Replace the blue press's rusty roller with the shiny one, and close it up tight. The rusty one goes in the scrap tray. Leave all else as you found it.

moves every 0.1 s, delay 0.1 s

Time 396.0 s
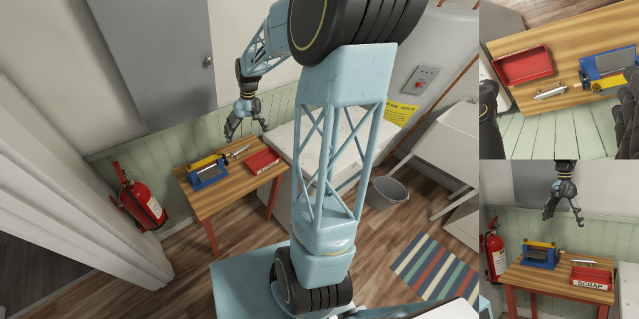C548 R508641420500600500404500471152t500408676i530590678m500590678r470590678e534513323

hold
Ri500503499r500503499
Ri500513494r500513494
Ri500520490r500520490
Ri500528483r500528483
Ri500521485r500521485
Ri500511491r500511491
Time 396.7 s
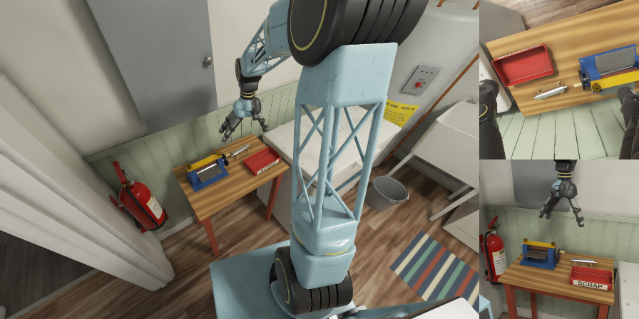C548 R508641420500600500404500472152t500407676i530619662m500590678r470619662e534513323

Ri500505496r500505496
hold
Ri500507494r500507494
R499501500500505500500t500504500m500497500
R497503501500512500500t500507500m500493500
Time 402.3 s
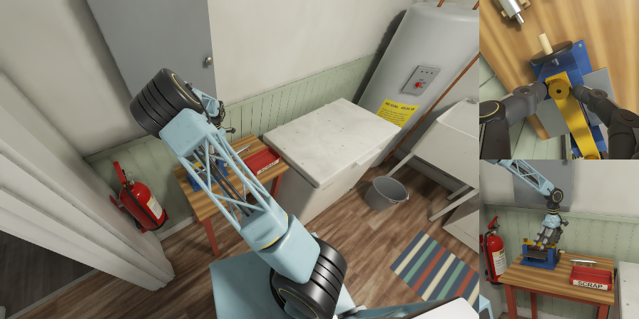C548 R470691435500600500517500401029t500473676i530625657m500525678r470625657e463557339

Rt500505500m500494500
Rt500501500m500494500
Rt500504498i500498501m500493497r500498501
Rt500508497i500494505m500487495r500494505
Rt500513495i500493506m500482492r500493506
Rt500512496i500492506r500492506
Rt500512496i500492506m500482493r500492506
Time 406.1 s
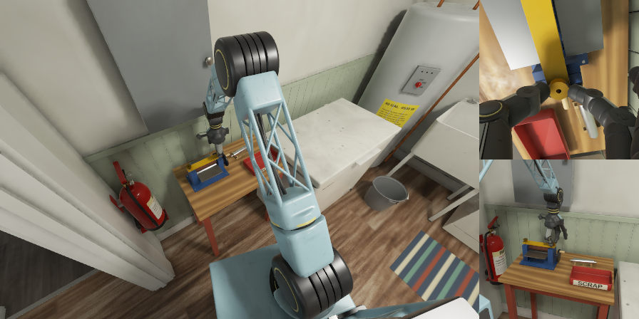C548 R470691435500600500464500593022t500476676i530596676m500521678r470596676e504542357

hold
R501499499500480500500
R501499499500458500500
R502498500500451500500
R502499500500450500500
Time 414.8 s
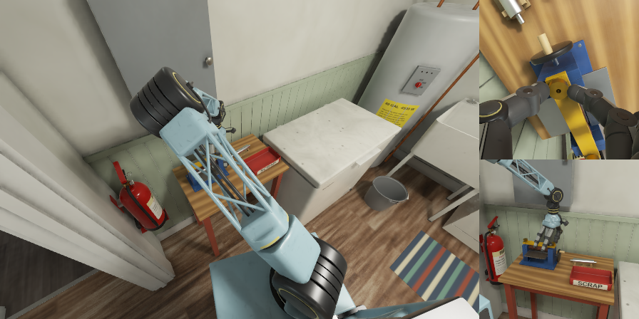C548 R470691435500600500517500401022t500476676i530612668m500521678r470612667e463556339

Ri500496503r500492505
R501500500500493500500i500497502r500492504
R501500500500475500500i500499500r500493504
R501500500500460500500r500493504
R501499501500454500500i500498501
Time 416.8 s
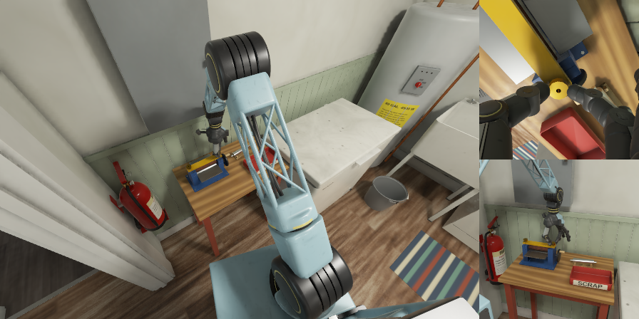C548 R470690435500600500485500599022t500476676i530602674m500521678r470595676e502542356

R501499500500450500500
R501500499500450500500
R501500499500451500500
R502500499500451500500
R502500499499451500500
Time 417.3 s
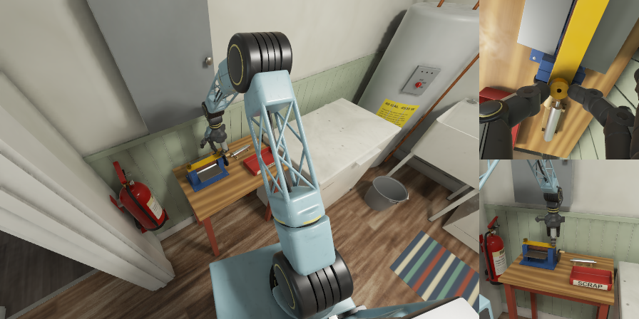C548 R470690435500600501411500546022t500476676i530602674m500521678r470595676e513542361

R503500499499451500500
R503500499500451500500
R503500499500451500500
R503500500499451500500
R504500500499452499500
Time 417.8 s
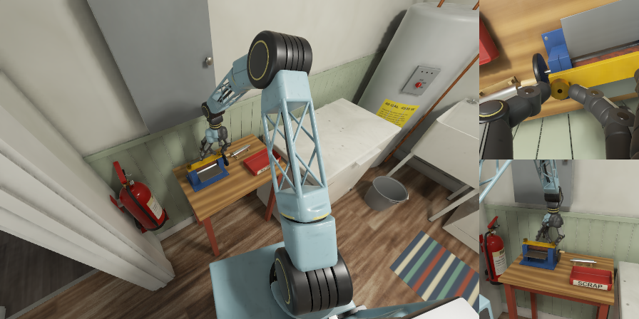C548 R470690435500600500411500455022t500477675i530602674m500522678r470595676e525545366

R504500500500452499500
R504501500500453500500
R504501500499453500500
R505501500499453499500
R505501501500453499500
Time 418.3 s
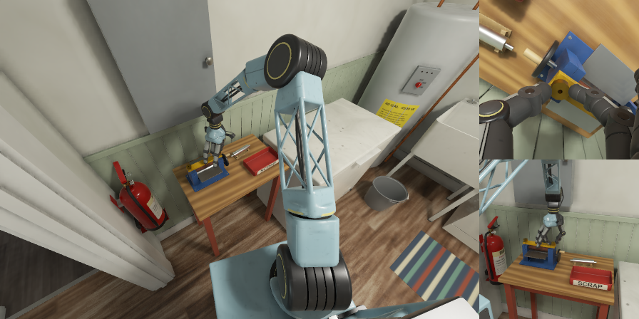C548 R470690435500600500481500402021t500478675i530602674m500523679r470595676e536549372

R505501501500453500500
R505501501499454500500t500507498i500498501m500479492
R505501501499459499500t500505498i500499500m500485494
R504502501500476499500t500502500m500496499
Rt500501500i500501499m500502501
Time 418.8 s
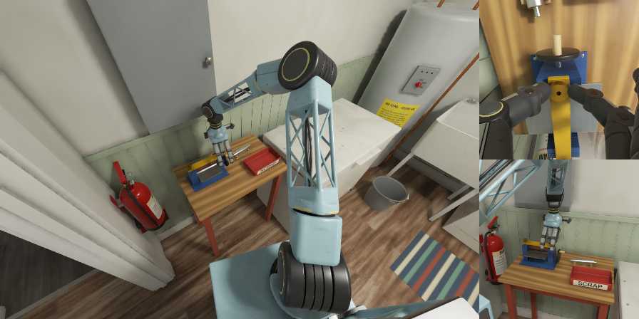C548 R470690436500600501553500415020t500477675i530600674m500520677r470595676e545554376

Rt500499500
R501501499499506500500i500501500m500503501
R501501499500522500500t500499500m500503500
R500500499500538500500t500497500m500504500
R499499499500546500500t500493500i500508495m500506500r500511494
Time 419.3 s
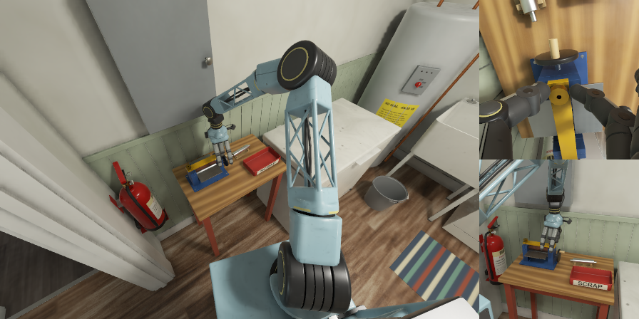C548 R471690436500600500525500403026t500476676i530602673m500525679r470595676e542552374

R500499499500547500500t500494500i500513491m500504499r500520489
R500500500500547500500i500517488r500520488
R499500499500547500500i500514490r500514491
R499499500500547500500i500510492r500511492
R500499499500547500500r500509493
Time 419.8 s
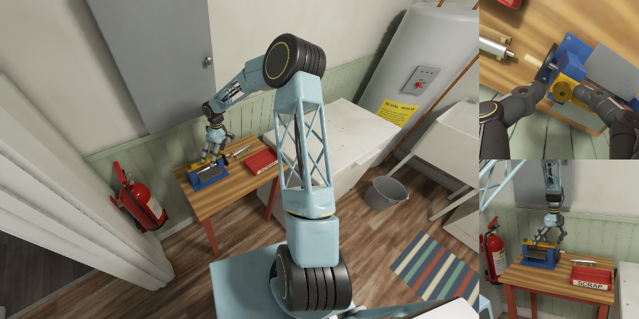C548 R471690435500600500440500420036t500470676i530621660m500529678r470619662e531547369

R500500500500547500500i500503497
R500500500500548500500
R500500499500549500500
R500500499500549500500m500499500
R499499500500549499500
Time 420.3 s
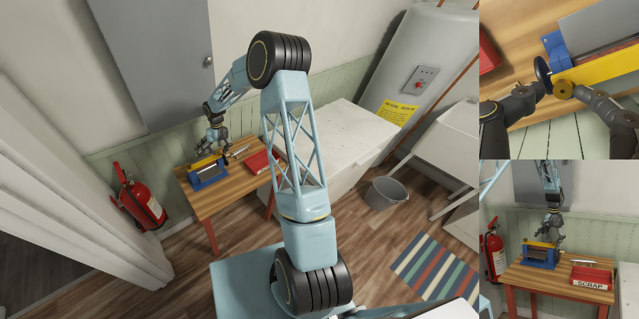C548 R471690435500600500400500501036t500470676i530624657m500529678r470624657e520543364

R499499500500549499500
R499500499500549500500
R500500499500549500500
R500500500500549500500
R499500500500549500500
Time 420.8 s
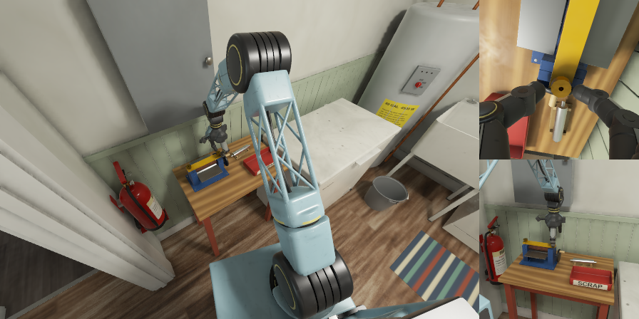C548 R471690435500600500442500582035t500470676i530624657m500528678r470624657e508542358

R500500499500549500500
R500500499500549500500
R499500499500549500500
R499500500500549499500
R499500500500549499500
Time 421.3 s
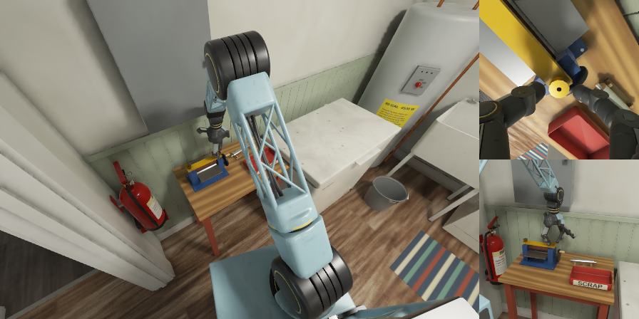C548 R471690435500600500533500595035t500470676i530624657m500528678r470624657e496542353

R499500500500549500500
R500500499500549500500
R500500500500549500500
R499500500500549500500
R500500500500548500500
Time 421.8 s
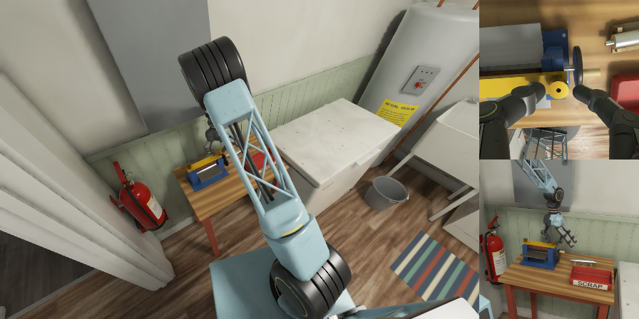C548 R470690435500600500596500529035t500470676i530624657m500528678r470624657e485545348

R500501499500547500500
R500501499499547499500e475511490
R499500500499547499500
R499500500500547500500
R501501500500547500500
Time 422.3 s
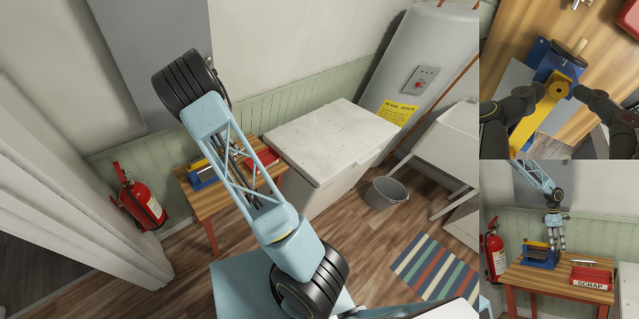C548 R470690435500600500581500442035t500470676i530624657m500528678r470624657e473550343

R500501500500546500500t500502500m500498500
R499501500499546500500t500505500m500495500
R500500499499543500500
R501500500500527499500t500504500m500495500
R500500500500510499500t500499500m500495500
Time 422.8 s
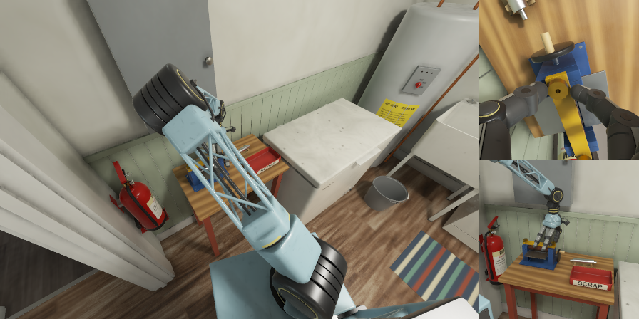C548 R470690435500600500518500402027t500473676i530624657m500524678r470624657e464555339

Rt500499500
Rm500499500
R500500500500497500500t500505499i500499501m500495498r500499501
R500500500500482500500t500509497i500494505m500488495r500493506
R501500501500465500500t500513496i500493506m500483493
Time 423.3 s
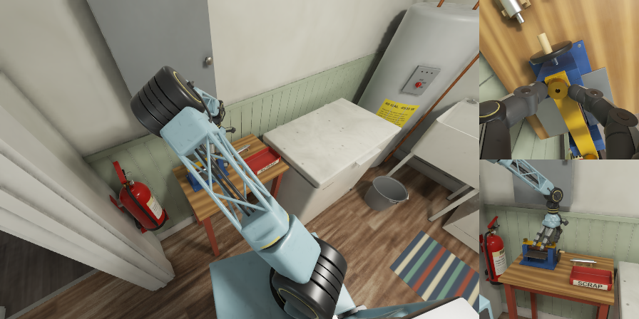C548 R470690435500600500527500404023t500474676i530623658m500521677r470623659e465555340

R502499501500456501500i500492506m500484494r500492506
R501499501501453501500i500492506r500492506
R501499501501452500500t500510497i500492506m500484494r500492506
R501499501501452500500i500492505r500492505
R501499502500453500500i500492505r500492505
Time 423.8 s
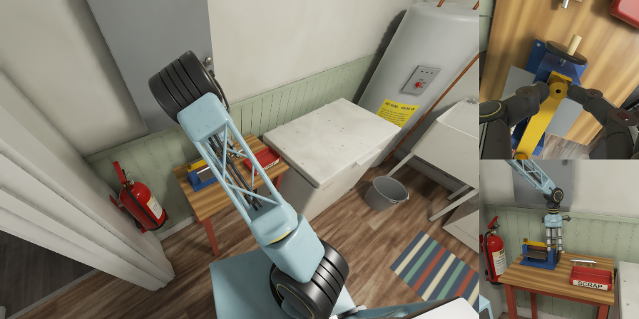C548 R471690435500600500592500460022t500475675i530610668m500520677r470610668e476548344

R501499502500453500500i500492505r500492505e517493508
R500499502500453500500i500492505r500492505
R500499501500452501500i500492504r500493504
R500499502501451501500i500493503r500496502
R500499502501451500500
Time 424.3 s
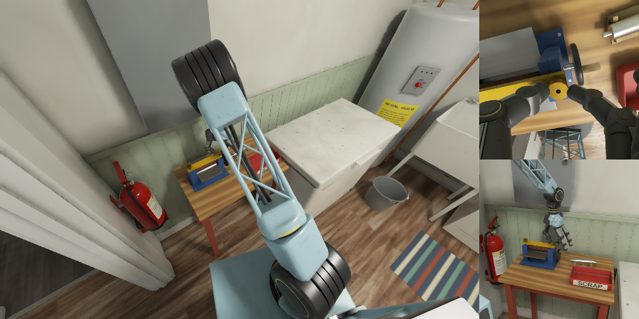C548 R470691435500600500587500549022t500475675i530598675m500520677r470599675e486545349

R500499501500451500500i500496502r500498501
R500499501500451500500
R500499501500450501500
R499499501500450500500
R500499501500451500500
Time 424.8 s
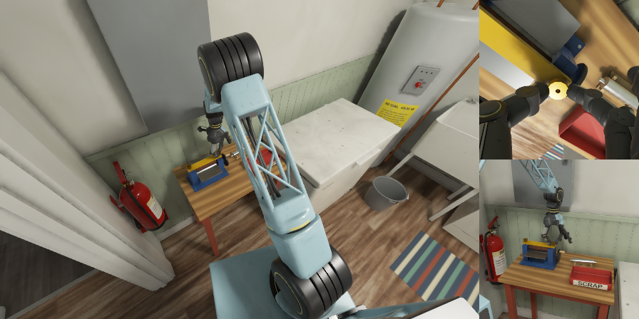C548 R470691436500600500511500599022t500475676i530594676m500520677r470598676e498543354

R500499500500451500500
R500499500500451500500
R500499500500451500500
R501499499500450500500
R501499499500450500500
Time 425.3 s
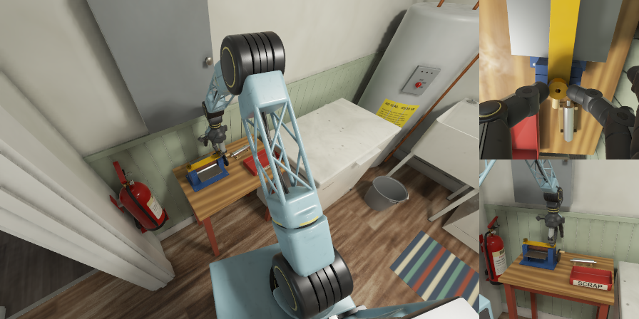C548 R470690436500600501426500567022t500475675i530594677m500520677r470598676e509542359

R501499499499451500500
R502500499499451500500
R502500499500451500500
R503499499500451500500
R503500499499450500500
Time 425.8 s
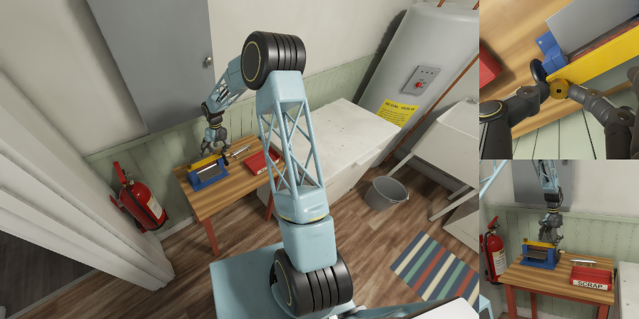C548 R470690435500600501402500479022t500476675i530594677m500521678r470598676e521544365

R503500499499451500500
R504500499500453500500
R504500499500453499500
R504500500500453499500
R505500500500453500500
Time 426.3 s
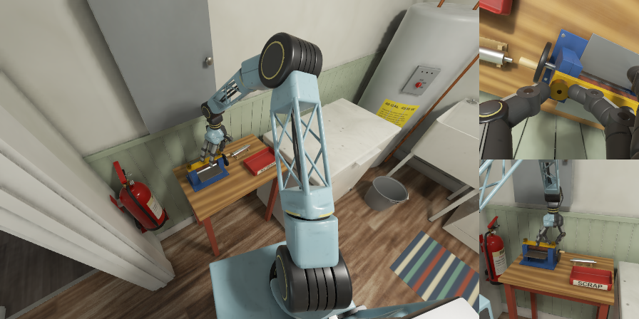C548 R470690435500600501457500410022t500477675i530594677m500522678r470598676e533548370

R505500500499453500500
R505500501499453499500
R504500501500454499500
R504501501500455500500t500507497m500484494r500499500
R505500501500469500500t500503499m500493498
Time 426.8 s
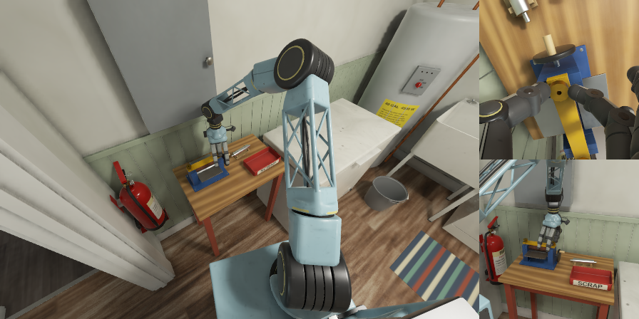C548 R470690435500600500544500410022t500476675i530594677m500521677r470597676e544553375

R504500501500488500500t500501500m500501500r500501500
R503500500500498499500t500501500r500501500
Rt500499500m500502500
R500501499500515500500m500502500
R500500499500533500500t500498499m500503500
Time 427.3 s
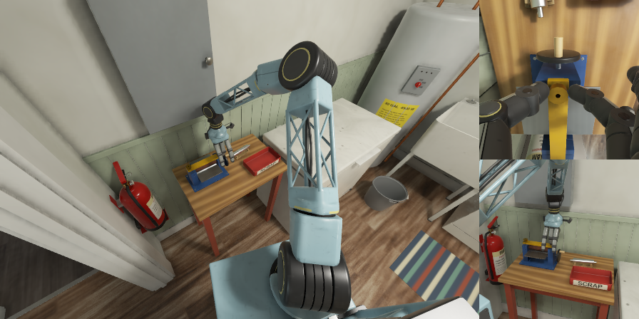C548 R471690435500600500546500411025t500474676i530594677m500523677r470598676e544553375

R500499499500543500500t500496499m500505500
R499499500500547500500t500496500i500507497r500506497
R500500500500548500500i500517491r500514491
R500500500500547500500t500498501i500520488m500502501r500515491
R500499500500547500500i500519487r500514490
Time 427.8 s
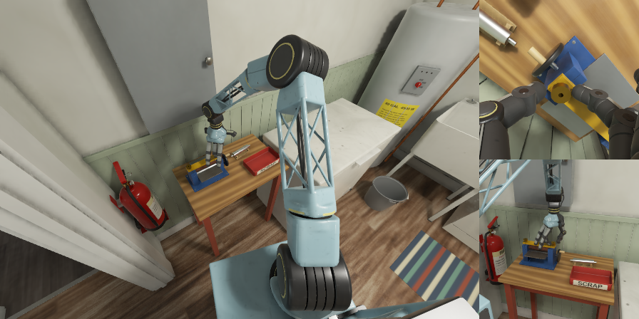C548 R471690435500600500462500408034t500471675i530608669m500528678r470609669e534548370

R500499500500547500500i500514489r500513490
R500500499500547500500i500509493r500510492
R499500499501547500500i500505496r500507494
R499500499501548500500
R500500500500549500500i500501499
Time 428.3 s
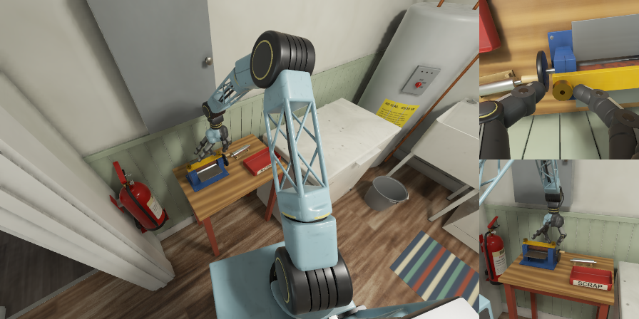C548 R470690435500600500403500474036t500470676i530623658m500529679r470623658e522544365

R500499500500549500500i500501499r500501499
R500499500500549500500r500501499
R499500499500549500500i500501499r500501499
R500500500500549500500
R500500500500550500500
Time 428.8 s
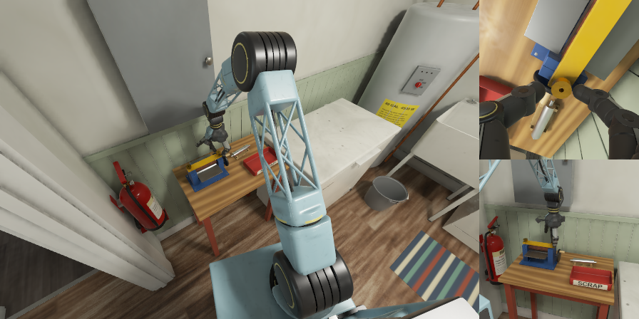C548 R471690435500600500429500570036t500470676i530624657m500529679r470624657e511542359

R500499500500549500500
R499500499500549500500
R499500499500549500500
R499500500500549500500
R500500500500549500500
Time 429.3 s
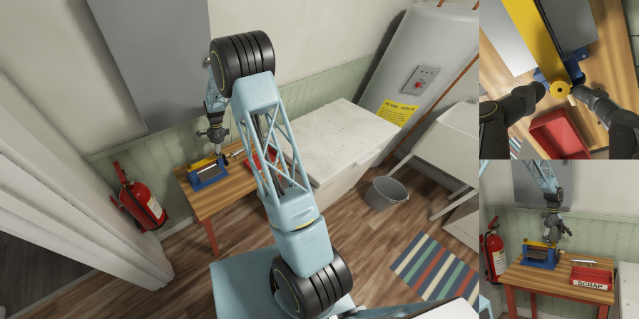C548 R470690435500600500507500600036t500470676i530624657m500529679r470624657e499542354

R500500499500549500500
R500500499500549500500
R499500500500549500500
R499501500499549500500
R499500500499549500500
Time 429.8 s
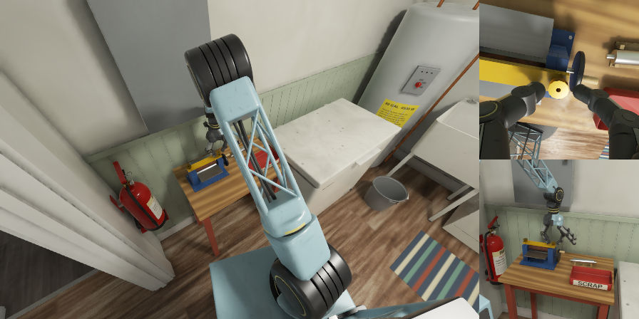C548 R470690435500600500585500553036t500470676i530624657m500529679r470624657e488544350

R499500500500548499500
R500500499500547499500
R500501499500547500500
R500500500500547500500
R500500500500547500500
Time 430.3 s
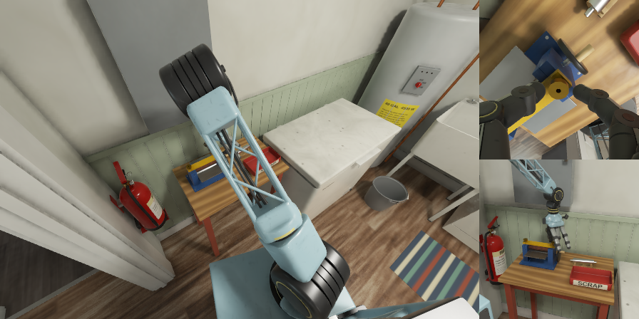C548 R470690435500600500594500465036t500470676i530624657m500529679r470624657e476548344

R499501500500547500500
R500501500499547500500t500502500m500498500
R500500500499546500500t500505500m500494500e477515492
R500501500499545499500t500505500
R499501500500535499500t500505500m500494500
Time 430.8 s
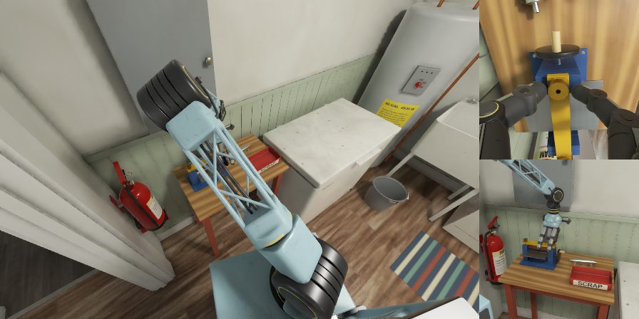C548 R470690435500600500531500405028t500473676i530624657m500524679r470624657e465555340

R500500500500516500500t500501500m500494500
Rt500499500m500494500
R501500500500500500500t500505498i500499501m500493497r500499501
Rt500510497i500495504m500488495r500495504
Rt500514496i500493506m500483493r500493506
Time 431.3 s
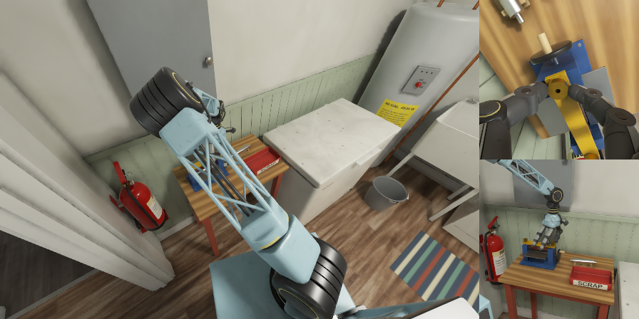C548 R470690435500600500517500401023t500474676i530623658m500521678r470623658e463556339

R501500500500489500500i500492506m500483493r500492506
R501500500500471500500i500492506m500482493r500492506
R502499500500458500500i500492506r500492506
R502499501501454500500i500492505r500492505
R502499501501453500500i500492505r500492505
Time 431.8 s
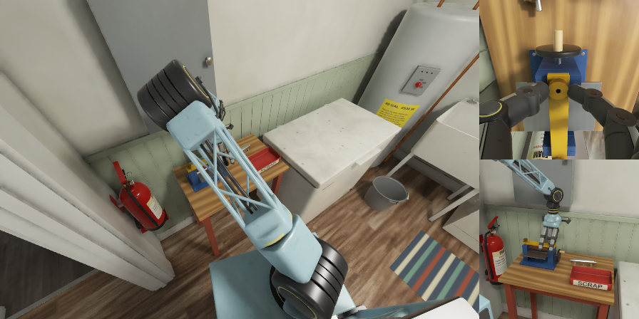C548 R470690435500600500566500425022t500475676i530611667m500521678r470611667e470552342

R501499501500453500500i500492505r500492505
R501500502500452500500i500492505r500492505
R501499502500452501500i500492504r500492504
R501499502501453501500i500492504r500491504
R501499502501453500500i500493503
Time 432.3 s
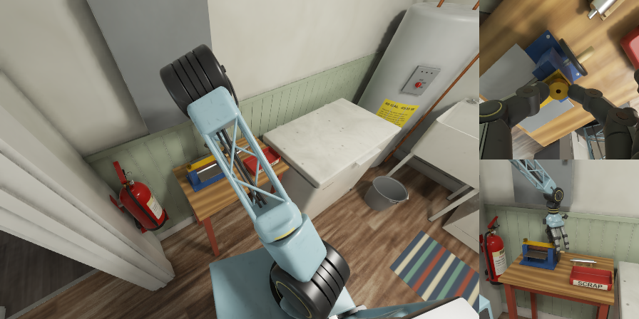C548 R470690435500600500600500506022t500475676i530599674m500521678r470598674e481546347

R500499502500452500500
R500499502500451500500
R500499502500450501500
R500499502500450501500
R500499502500450500500
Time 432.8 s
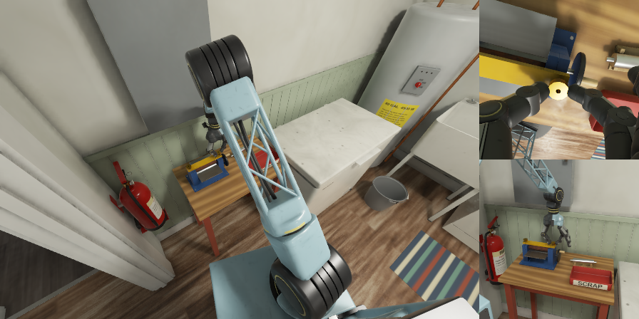C548 R470690435500600500554500584022t500475676i530595676m500520678r470595675e493543352

R499499501501451500500
R499499501500451501500
R500499501500450501500
R500500500500450500500
R500499500500451500500
